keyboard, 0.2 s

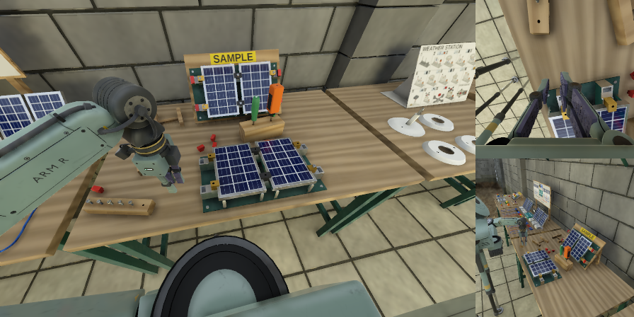R -181 381 243, 1 100 0, 3 0 100, 20. Base. Head -11 49. Camera 1340, 0 75 66, 100 0 0

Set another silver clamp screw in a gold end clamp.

> a55 f1 s12
